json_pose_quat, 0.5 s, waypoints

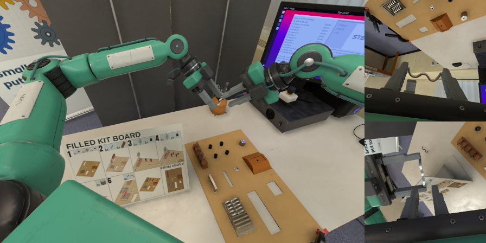R 558 69 1176, 0 71 -71, 0 -71 -71, 24. L 581 115 1146, 0 -71 -71, 100 0 0, 62. Base. Camera 130 35 1471, 65 30 -70, 42 -91 0
{"right": {"position": [0.558, 0.069, 1.176], "rotation": [0.383, -0.924, -0.002, 0.002], "gripper": 0.024}, "left": {"position": [0.581, 0.115, 1.146], "rotation": [0.271, 0.653, 0.653, -0.272], "gripper": 0.062}, "base": [0.000, 0.000, 0.000]}

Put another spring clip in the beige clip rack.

{"right": {"position": [0.559, 0.069, 1.222], "rotation": [0.384, -0.923, -0.002, 0.000]}, "left": {"position": [0.581, 0.115, 1.191], "gripper": 0.059}}
